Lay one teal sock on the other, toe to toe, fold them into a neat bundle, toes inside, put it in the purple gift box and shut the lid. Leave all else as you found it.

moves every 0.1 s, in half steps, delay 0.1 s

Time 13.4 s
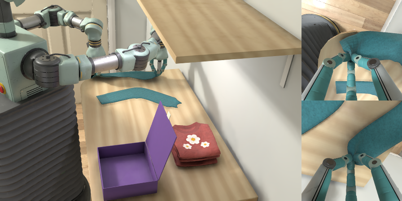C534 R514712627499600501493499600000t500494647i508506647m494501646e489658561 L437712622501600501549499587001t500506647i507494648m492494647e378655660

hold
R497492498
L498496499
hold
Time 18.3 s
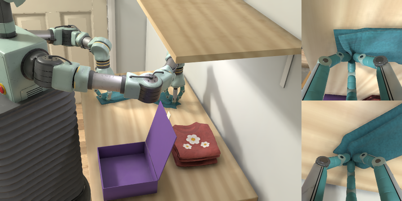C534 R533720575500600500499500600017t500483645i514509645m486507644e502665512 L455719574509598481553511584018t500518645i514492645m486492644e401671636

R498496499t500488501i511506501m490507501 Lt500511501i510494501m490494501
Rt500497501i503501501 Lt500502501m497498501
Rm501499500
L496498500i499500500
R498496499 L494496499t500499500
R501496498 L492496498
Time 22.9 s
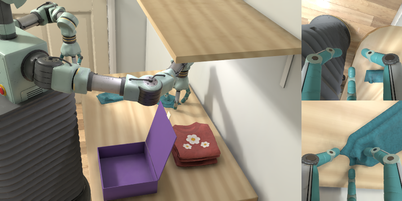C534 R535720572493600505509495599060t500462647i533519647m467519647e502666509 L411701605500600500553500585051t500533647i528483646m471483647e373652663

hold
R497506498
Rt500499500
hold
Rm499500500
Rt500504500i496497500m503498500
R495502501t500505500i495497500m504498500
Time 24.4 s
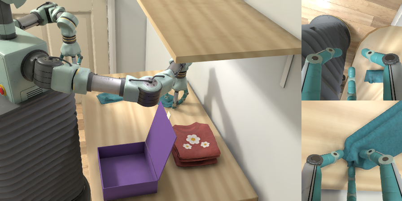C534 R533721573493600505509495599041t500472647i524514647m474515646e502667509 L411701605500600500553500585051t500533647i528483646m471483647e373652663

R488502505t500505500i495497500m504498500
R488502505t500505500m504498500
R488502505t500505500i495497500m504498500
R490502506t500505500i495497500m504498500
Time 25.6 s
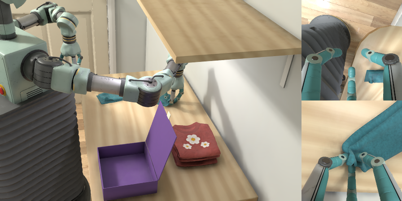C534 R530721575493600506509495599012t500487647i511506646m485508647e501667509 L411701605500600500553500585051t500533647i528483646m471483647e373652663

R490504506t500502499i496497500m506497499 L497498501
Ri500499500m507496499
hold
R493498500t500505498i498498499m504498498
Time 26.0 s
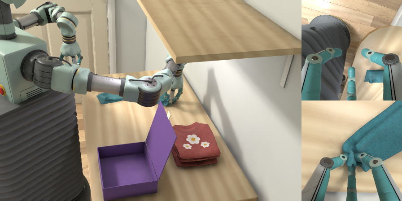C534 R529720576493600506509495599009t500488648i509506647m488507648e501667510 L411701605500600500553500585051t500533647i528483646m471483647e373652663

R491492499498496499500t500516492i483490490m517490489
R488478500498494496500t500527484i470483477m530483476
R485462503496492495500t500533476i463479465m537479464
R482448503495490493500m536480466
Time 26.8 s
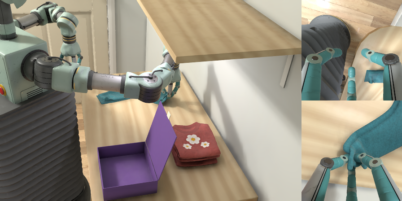C534 R526713576497600502503498600004t500491647i508505646m491505646e502663510 L411701605500600500553500585051t500533647i528483646m471483647e373652663

hold
hold
hold
hold
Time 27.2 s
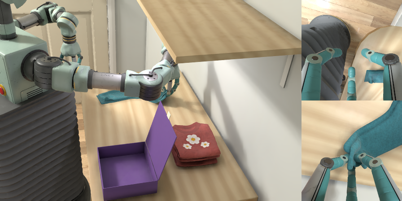C534 R526710577499600501501499600004t500491647i508505646m491505646e502661510 L411701605500600500553500585051t500533647i528483646m471483647e373652663

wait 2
R494490503499498497500
R486480508498494496500
R471462518495490493500
R458446524494486490500
R445438535492482486500
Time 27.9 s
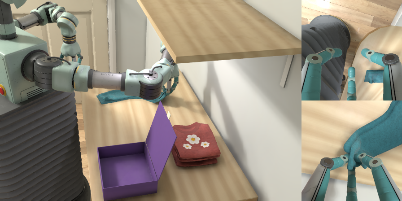C534 R525708577500600500499500600004t500491647i508505646m491505646e502660511 L411701605500600500553500585051t500533647i528483646m471483647e373652663

R435438541493480484500
R424446548491478483500
R416454551494478483500e496458555
R407468546495476481500e495462548
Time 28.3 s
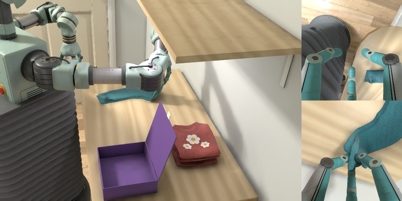C534 R516700583508600497489504599003t500491647i508506646m491505646e502654517 L411701605500600500553500585051t500533647i528483646m471483647e373652663

R401484536499476478500e495470541
R396504521500476479500e496490530
R395520511503476479500e495508532
R403532504502476480500
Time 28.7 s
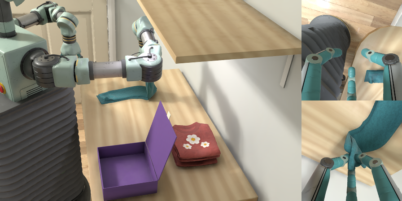C534 R503696590519598496478508597003t500491647i508506646m490505646e502649523 L411701605500600500553500585051t500533647i528483646m471483647e373651663

R412542500499476481500
R426550501497478482500
R437556501496480484500
R452558500495484485500
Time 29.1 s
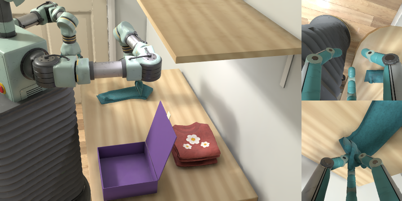C534 R489702591529596499467511594003t500491647i507506646m490504646e501652528 L411701605500600500553500585051t500533647i528483646m471483647e373651663

R462556499494484487500e493522533
R473554498495486488500e492512530
R479548500495488488500
R487540499496490491500
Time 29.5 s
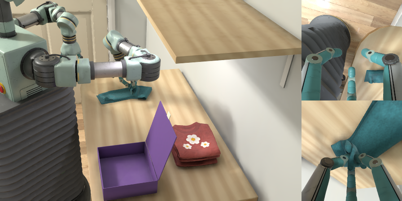C534 R483711591536593499460517590003t500491647i507506646m490504646e500655533 L411701605500600500553500585051t500533647i528483646m471483647e373651663

R489528498
R494516499498496496500
hold
hold
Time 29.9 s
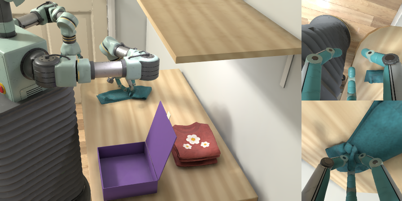C534 R482717591540592499457520588003t500491647i507506646m490504646e500656535 L411701605500600500553500585051t500533647i528483646m471483647e373651663

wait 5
R500500500
hold
hold
R498498499
hold
hold
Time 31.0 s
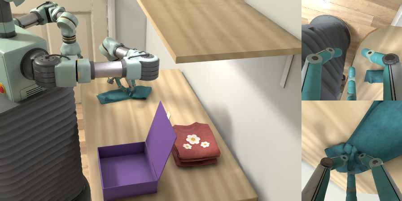C534 R482717591541591499457520588003t500491647i507506646m490504646e500656536 L411701605500600500553500585051t500533647i528483646m471483647e373651663

hold
Rt500526481i470481472m532483471
Rt500508492i488491489m514494488
Rt500485499i512505499m490507498
Rt500477501i521511502m481513501
Rt500475501i524513502m479515502
Rt500485501i517510502m485510502
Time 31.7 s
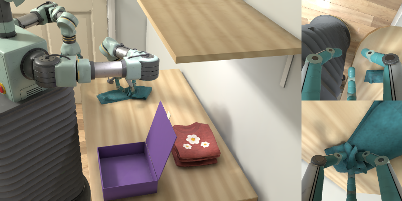C534 R482717591541591499457520588031t500474646i519511645m480511645e500656536 L411701605500600500553500585051t500533647i528483646m471483647e373651663

Rt500496500i506504501m495503501
Ri503502501
R496498500t500502500i502501501m501499500
hold
R494496499t500501500
R493496500
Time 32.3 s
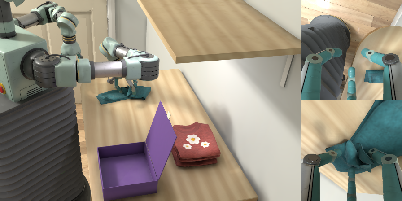C534 R482717591541591499457520588050t500466647i528516646m471517647e500656536 L411701605500600500553500585051t500533647i528483646m471483647e373651663

R491494499500500504500
R488494500501500510500i503502501
R487492499501500514500
R484492500501500519500i502501501
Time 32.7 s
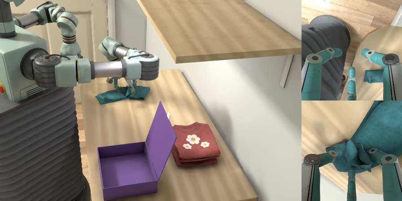C534 R481717591539592499456520588050t500467647i529517646m471516646e500656536 L411701605500600500553500585051t500533647i528483646m471483647e373651663

R482490499500500521500
R482490499500500523500i499500500
R479486500500500523500i498499499
R479482500500500523500
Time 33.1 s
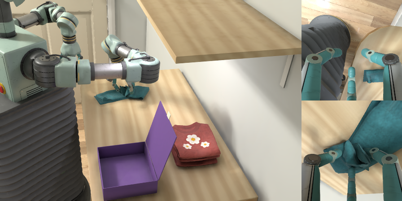C534 R478716591529596499454515588051t500467647i531518647m471516646e500658533 L411701605500600500553500585051t500533647i528483646m471483647e373651663

R479476500501498519500
R482470499501498514500
R480464498499492509500
R476462493497480505500
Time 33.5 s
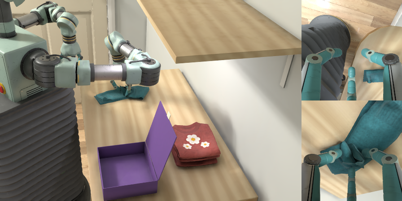C534 R475714591519598500453509588050t500467647i529517646m471516646e500659531 L411701605500600500553500585051t500533647i528483646m471483647e373651663

R466462487495460504500
R456466480494438503500
R447468472491420504500
R442474469489406503500
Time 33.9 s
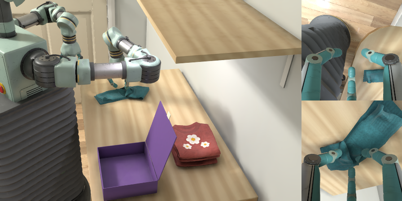C534 R471708590516599501439509579050t500467647i529517646m471516646e501655531 L411701605500600500553500585051t500533647i528483646m471483647e373651663

R438478467488400505500
R437486466488396505500
R437494466489394503500
R438502464489394503500
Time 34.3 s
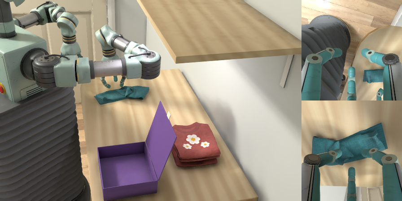C534 R462705585513599502409511539050t500467647i529517646m471516646e501651531 L411701605500600500553500585051t500533647i528483646m471483647e373651663

R439506465492398502500
R443510467492404502500
R450510474494418503500
R461508480495436501500
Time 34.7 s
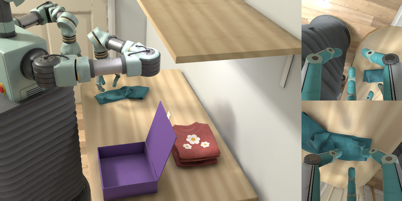C534 R453706580510599504402511485050t500467647i529517646m471516646e500649533 L411701605500600500553500585051t500533647i528483646m471483647e373651663

R473504487496456502500
hold
hold
hold
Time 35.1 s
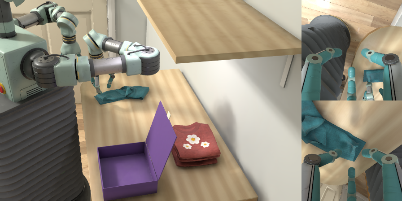C534 R448707578508600504410509457050t500467647i529517646m471516646e500649534 L411701605500600500553500585051t500533647i528483646m471483647e373651663

R497498498
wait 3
R494510499500498500500t500495500i504502500m496502500
R492524498500496500500t500493500i506503500m494504500
R488546497500494500500
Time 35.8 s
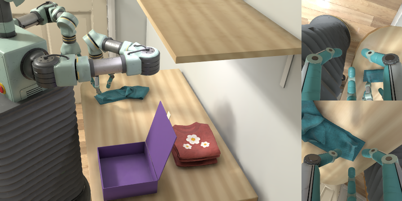C534 R448708577507600504411508456051t500466647i529517646m471517647e500649534 L411701605500600500553500585051t500533647i528483646m471483647e373651663

R486560496501492498500m497502500
R486562496
R489556498
R494540499
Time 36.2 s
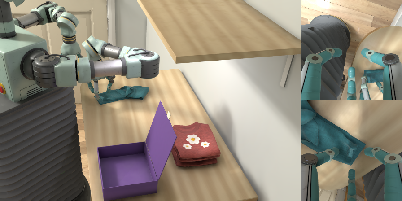C534 R446716577508600504412509453063t500460647i534520646m466520647e500654536 L411701605500600500553500585051t500533647i528483646m471483647e373651663

R497528498
R497514498
hold
hold
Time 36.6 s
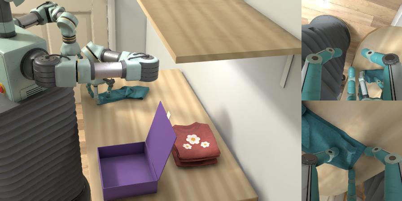C534 R446721577508600505413509452063t500460647i535519646m466519646e499658536 L411701605500600500553500585051t500533647i528483646m471483647e373651663

Ri500501501
Rm499502501
Ri500502502
R500506500t500504500i497500501m503499501
R502506501t500505500i496499501m504499501
R503504502t500505500
R507504504t500505500m504498500e503494495
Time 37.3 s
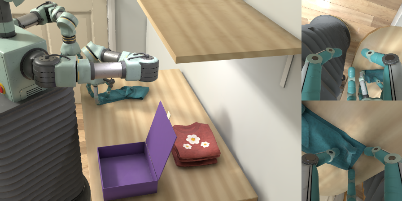C534 R446721577507600504413509452061t500463647i535519646m466519646e499658536 L411701605500600500553500585051t500533647i528483646m471483647e373651663

R509506505t500505500i495498500m505498500
R509506505t500505500m504497500
R509506505t500505500m504497500
R509506505t500505500i497497500
